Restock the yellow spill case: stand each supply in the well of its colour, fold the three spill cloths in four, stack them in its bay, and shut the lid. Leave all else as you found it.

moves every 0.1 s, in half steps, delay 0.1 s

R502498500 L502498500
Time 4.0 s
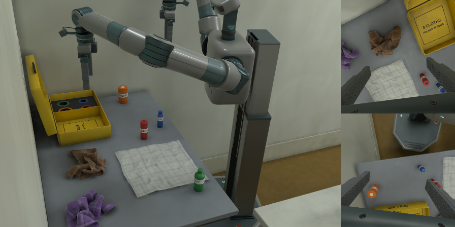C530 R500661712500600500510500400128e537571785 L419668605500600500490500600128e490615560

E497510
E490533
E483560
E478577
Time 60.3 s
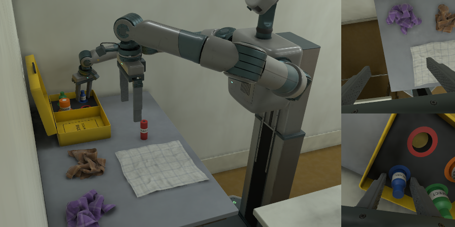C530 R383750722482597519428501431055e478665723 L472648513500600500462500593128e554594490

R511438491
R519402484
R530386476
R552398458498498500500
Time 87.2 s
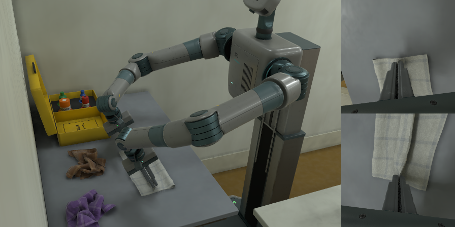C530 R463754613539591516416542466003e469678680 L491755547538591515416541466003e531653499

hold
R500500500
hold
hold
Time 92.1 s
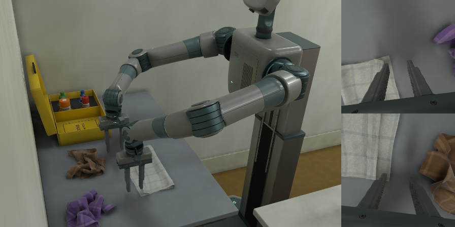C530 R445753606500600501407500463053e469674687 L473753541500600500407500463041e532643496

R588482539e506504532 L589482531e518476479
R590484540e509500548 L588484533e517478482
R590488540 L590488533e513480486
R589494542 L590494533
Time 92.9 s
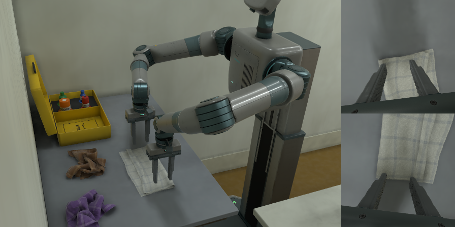C530 R473750619499600500407500463053e473675703 L501751552499600499407499463053e537637490

R521548507 L519546507
R508530503 L508530503
R502514501
L502504501
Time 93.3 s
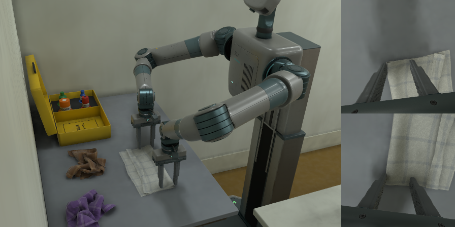C530 R478759621500600501407500463053e475680704 L505759553500600500407500463053e537643491

hold
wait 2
R502502501 L503502499
R502508501 L502506501
R502510501 L502510501
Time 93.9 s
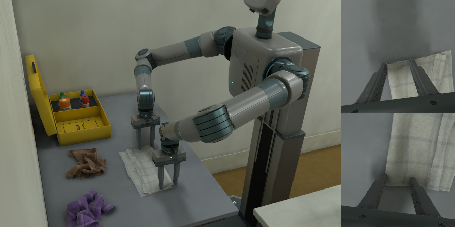C530 R478759621500600501407500463053e475680704 L505759553500600500407500463053e537644491

R503512499 L502510501
hold
hold
R502502501
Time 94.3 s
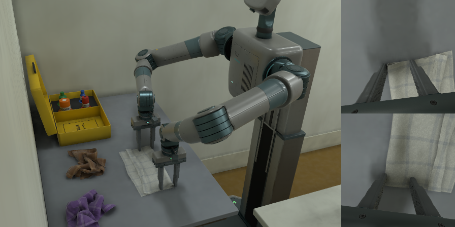C530 R478761621500600500407500463053e475681704 L505761553500600500407500463052e536645491

hold
hold
R502502501500500500493 L503504499500500500493
hold
R502502501500500500493 L504502499501500498493
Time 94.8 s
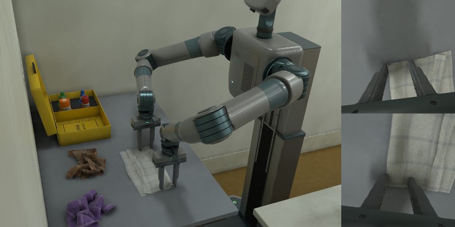C530 R478761620500600500407500463046e475681704 L505761553499600499407499463045e536645491

hold
R502502501501500498493 L506502502501500498493
hold
R504502501500500500493 L504504501501500498493
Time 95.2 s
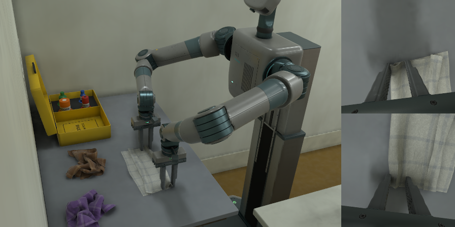C530 R478761620500600500407500463032e476681704 L505761553499600499407499463034e536645491

R504502501500500500500
R503502503500500500493 L504504499501500498493
hold
R502502501500500500493 L506504500500500500493
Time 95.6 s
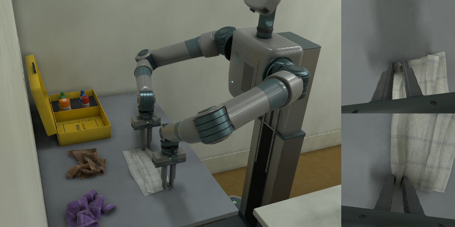C530 R478761620500600500407500463019e476681704 L505761553500600499407499463020e536645491

Le497500503
R502502501500500500496 L504504499500500500495
hold
R499502502500500500497 L502504501501500498497
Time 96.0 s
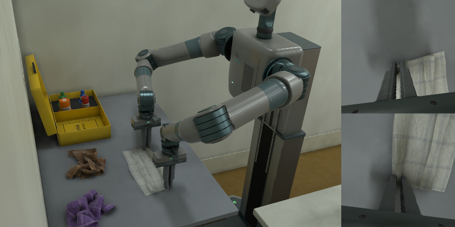C530 R478761620500600500407500463011e476681705 L505761553499600499407499463008e536645491

hold
R500502500502500501497 L502504501501500498497
R500502500502500501497
R500502500500500500497 L503504499500500500500
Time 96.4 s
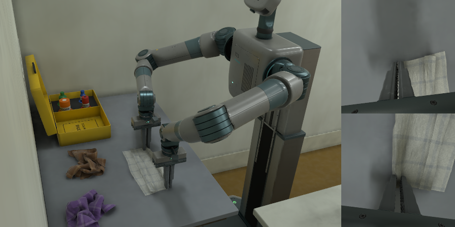C530 R478761620500600500407500463010e475681705 L505761553500600500407500463003e536645491

R500502500500500500500 L503504499500500500504
R502502501500500500497
hold
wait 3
R494482498 L496482499
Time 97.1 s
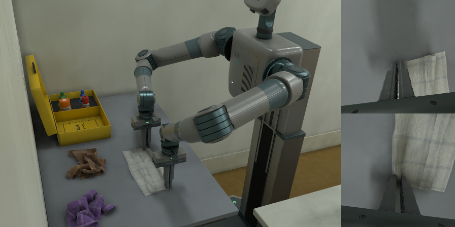C530 R478761620500600500407500463010e475681704 L505761553500600500407500463004e536645491

R489458496 L489460496
R480430491 L479432493
R477410488 L476412490e509440493
R471402486 L470404488e508432496
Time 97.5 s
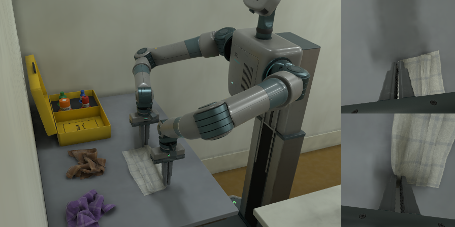C530 R476754620500600500407500463009e474679704 L503754553500600500407500463004e537641491

R465402484 L465402486
R459404484 L459404484
R455406482 L455406482
R454404480 L455406482
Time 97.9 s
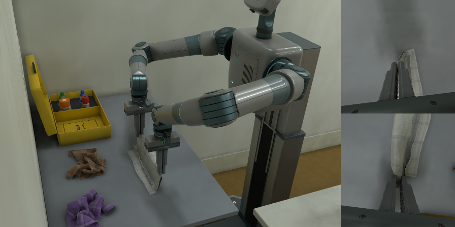C530 R470738617500600500407500463009e471670702 L497738550500600500407500463004e539630489

R456408480 L457410483
R465422484 L465422486
R474440489 L472440488e505466504
R486464493 L486466493
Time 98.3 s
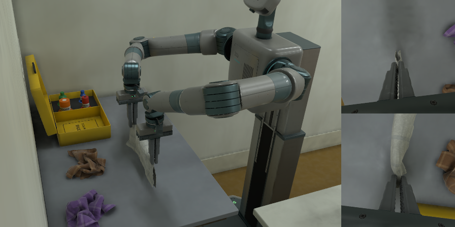C530 R463724614500600500407500463009e468662699 L490724547500600500407500463004e540622489

R492482497
hold
L503498499
hold
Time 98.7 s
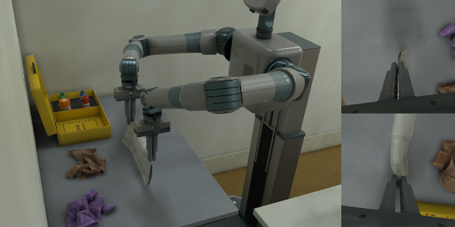C530 R461721613500600500407500463009e467660698 L488721547500600500407500463004e541619490

hold
hold
L502498501
hold
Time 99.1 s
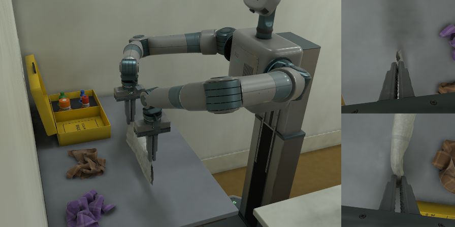C530 R461721613500600500407500463009e467660698 L488721547500600500407500463004e541619490

hold
hold
hold
hold
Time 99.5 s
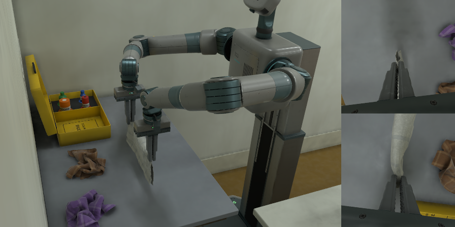C530 R461721613500600500407500463009e467660698 L488721547500600500407500463004e541619490

hold
hold
hold
hold
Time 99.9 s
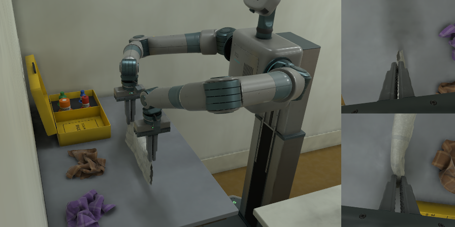C530 R461721613500600500407500463009e467660698 L488721547500600500407500463004e541619490

R504512501 L504512501
R508528503e502510501 L508528503
R513546505 L511546504
R517556506 L517556506
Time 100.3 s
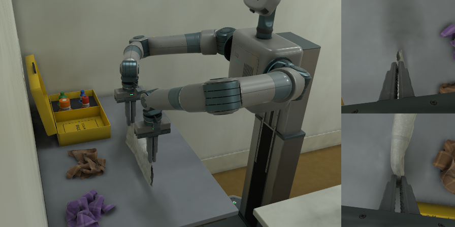C530 R462724614500600501407500463009e468661698 L488724547500600500407500463004e540620490

R525558509 L526560509
R533558514 L533558514
R539554516 L541554516
R543552517 L543552517
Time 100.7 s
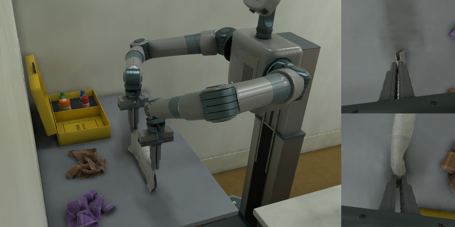C530 R465734615500600501407500463009e469665699 L492734548500600500407500463004e539626490

R545550518 L545550518
R545550518 L545550518e493530502
R545550518 L547550518e492530504
R547550518 L547550518
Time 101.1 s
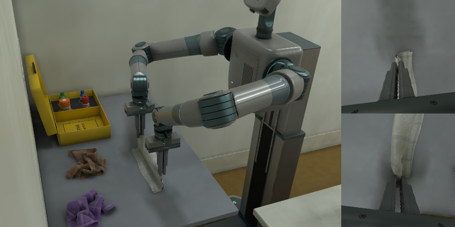C530 R472742618500600500407500463009e471671702 L499743551500600500407500463004e538631490

R548548519 L548548519
R550546520 L551546518
R551544518 L550544520
R552544520 L552544520
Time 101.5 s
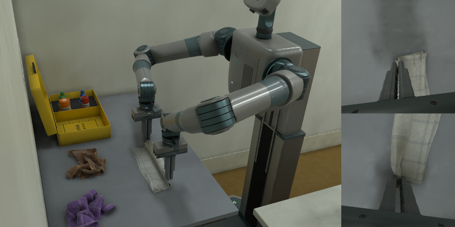C530 R480751621500600500407500463009e473676705 L507751554500600500407500463004e537636490

R552540520 L554540521
R554536521 L554536521
R547526518 L547526518
R537518515 L537518515
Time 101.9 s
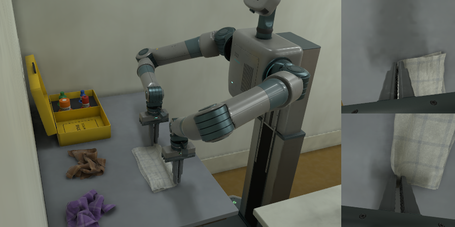C530 R488757624500600500407500463009e476681707 L515758558500600500407500463004e537643490

R525510509 L525510509e506524494
R513504505 Le506518494
hold
hold
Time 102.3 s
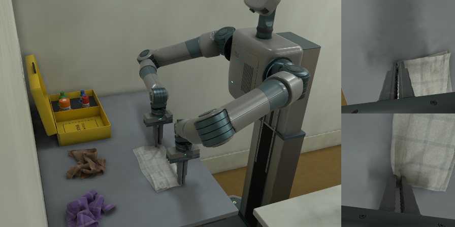C530 R492759626500600500407500463009e478683709 L519760559500600500407500463004e537647490

hold
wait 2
R503502499 L504500501
R504504499 L504504501
R506508502 L506508502
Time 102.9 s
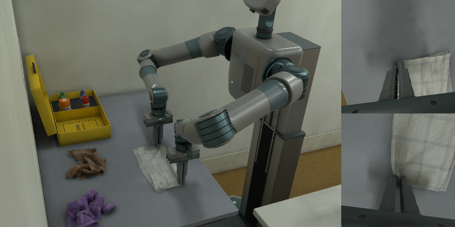C530 R492759626500600500407500463009e478683709 L519760559500600500407500463004e538648490

R506508502 L506508500
hold
hold
hold
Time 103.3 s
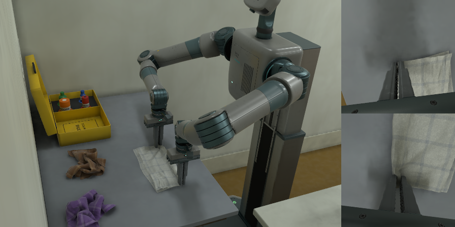C530 R492761626500600500407500463009e478684709 L519761559500600500407500463004e538649490

hold
R502500501500500500540 L504502501500500500540
R502500501500500500540 L504502501500500500540
R502500501500500500531 L502502501500500500540
hold
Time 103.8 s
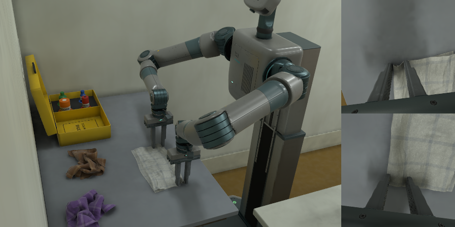C530 R493761626500600500407500463049e478684709 L520761559500600500407500463042e538649490

hold
hold
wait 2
R502476501500500500504 L503476499500500500504
R504452499 L500452500e502460494
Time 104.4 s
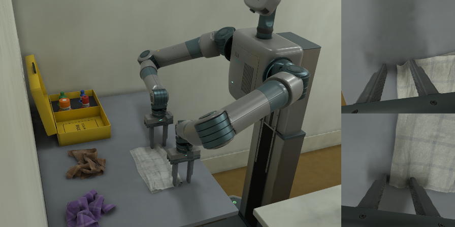C530 R493761626500600500407500463052e478684709 L519761559499600500407499463052e538649490

R509432493500504500500 L489432502503506499500e499442496
R516426484498512499500 L477428505504512499500
R518444479496522499500 L471444509507522498500
R516460478496532501500 L469462510511532500500
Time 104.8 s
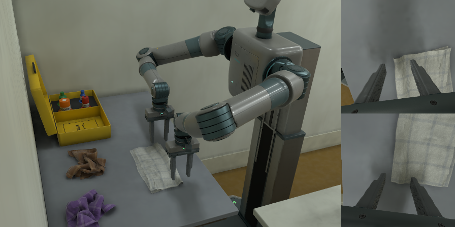C530 R494751625500600499406500466056e476680708 L517751560500600501406500466056e538641489

R517478476494538500500 L464480511511538500500
R517484474494542500500e498510482 L460486512513542500500
R520488473494542500500e496512480 L457488515513542500500
R519488471494542500500 L454488516513542500500
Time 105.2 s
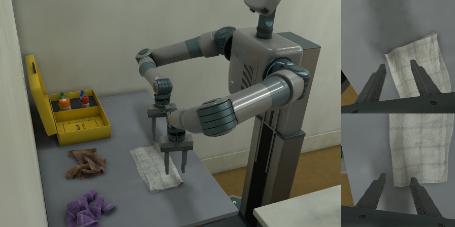C530 R496747621500600496401499487056e476681706 L511747562501600507401502487056e538637489

R519488469493542502500 L454488516513542500500
R519488469493542502500 L455488514513542500500e490504511
R521490469493542502500 L457488515515542499500e490508511
R519490471494542500500 L459488515515542501500
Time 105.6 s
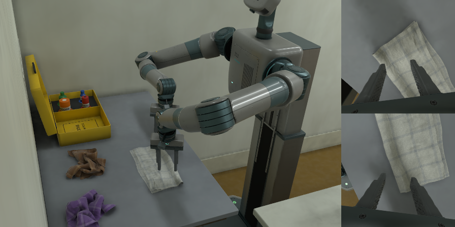C530 R499745616497600493401498512056e475683702 L503745564505599514401503512056e537637490

R517492470494542500500 L461490516515542501500
R515492469492542499500 L462492517513542500500
R516496472493542502500 L464494517513542500500
R514498471493542502500 L467498520511542498500
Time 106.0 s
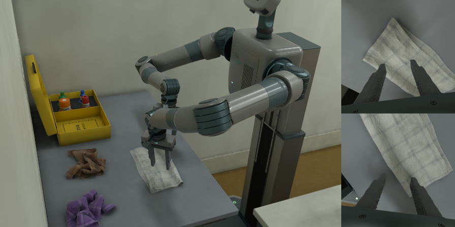C530 R502744611496599490407500535056e476687697 L496744567509598520406501535056e536639492

R513500469495542502500 L467500522510542497500
R511502468495542502500 L468502525508542496500
R512504466497542503500 L469504527508542496500
R509506467497542503500e502512452 L471504528506542494500
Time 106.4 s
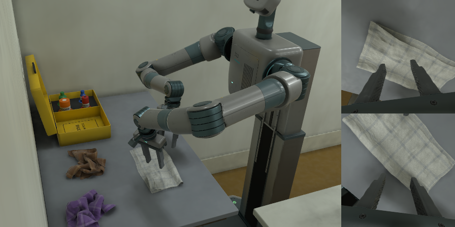C530 R503744606492599488418500557056e477692691 L491744570516596523418501557056e532644496

R510508465497542503500e492496449 L473506529506542494500
R507510467497542503500e488484449 L475508529506544494500
R507510468497542503500e490486450 L475510529506544496500
R505510468497542503500e496496450 L477512530506544496500
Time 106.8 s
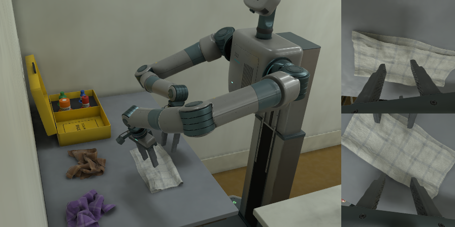C530 R505746600487599489434500575056e477694683 L486746575526594521434501575056e526649505

R507510468497542503500e497496448 L477510530506542496500
R507510468497542503500e495492447 L479512529506540494500
R505510472499536504500e492488455 L481508525504534495500
R505506480499528504500e495488466 L485506518503526497500
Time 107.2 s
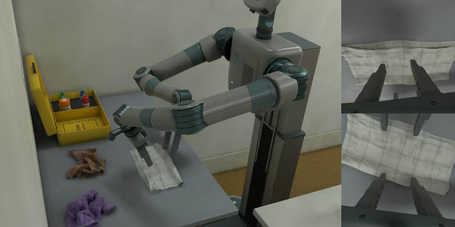C530 R505748595483598491454500589056e476693675 L482748580534593517454500589056e520653515

R504504489e496492480 L492502512501516498500
L499500504500508500500
hold
R503498499
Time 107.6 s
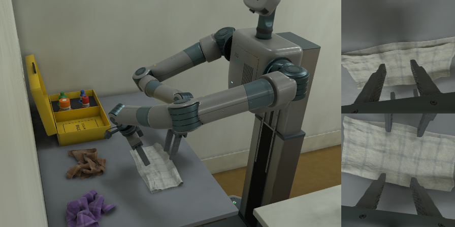C530 R506749593481598493463500593056e475691670 L480748582537592515463500593056e517655522

L501498498
hold
R503504499 L502506501
R503516499 L504516501
R503532499 L506532502
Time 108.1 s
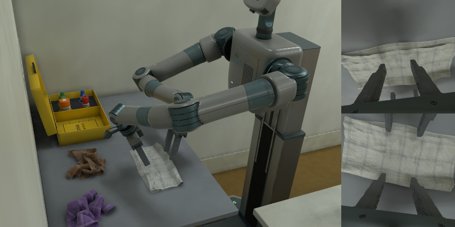C530 R506749593481598492463500593056e475691670 L480748582536592515463500593056e517656522

R501544498 L508544503
R500546500 L507546505
R500540500 L507540505
R502528501 L506526502
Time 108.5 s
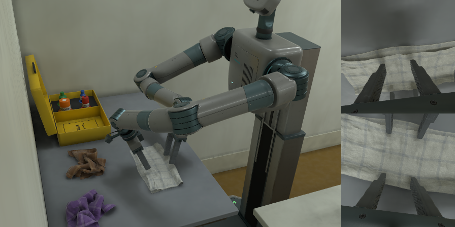C530 R505755592481598493463500593056e477694671 L481755582537592515463500593056e518660523

hold
hold
R503500499
L502498501
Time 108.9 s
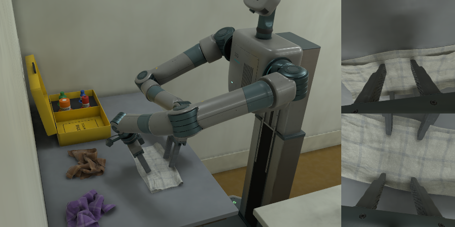C530 R505759592481598492463500593056e478696672 L481758582536592515463500593056e518662524

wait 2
R502502501 L502502501
R502506501 L502504501
R502510501 L502508501
R503510499 L502508501
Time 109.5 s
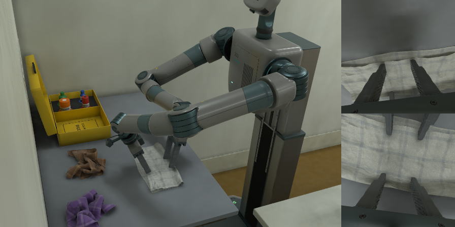C530 R505759592481598492463500593056e478696672 L481759582536592515463500593056e518662524

R503508499
L503504499
hold
R502502501
hold
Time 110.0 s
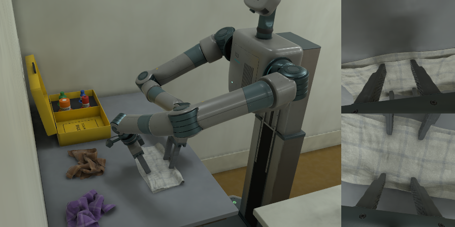C530 R505760592481598492463500593056e479697672 L481760582536592515463500593056e518663525

hold
R502502501500500500493 L503504499500500500493
hold
R502502501500500500493 L502504501500500500493
hold
R502502501500500500493 L503504499499500502493
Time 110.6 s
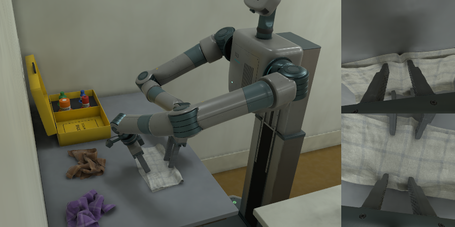C530 R505760592481598492463500593044e479697672 L481760582537592515463500593043e518663525

hold
R502502501500500500493 L503504499500500500493
hold
R502502501500500500493 L503504499500500500493
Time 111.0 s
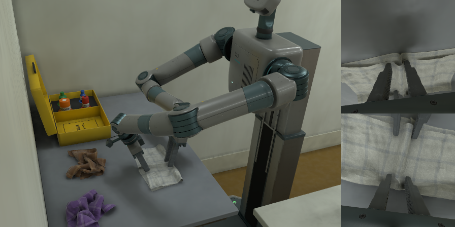C530 R505760592481598492463500593031e479697672 L481760582536592514463500593029e518663524

hold
R502502501500500500493 L503504499500500500493
hold
R501502503502500501493 L503504499500500500494
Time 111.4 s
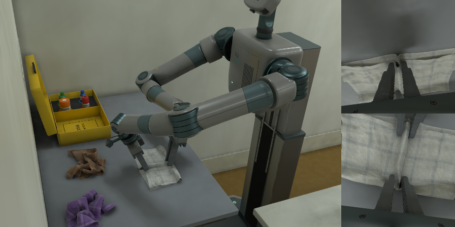C530 R505760592481598492463501593017e479697672 L481760582536592515463500593016e518663525

hold
R501502503503500499497 L504504499499498502497
hold
R504502501500500500497 L503504499500500500497
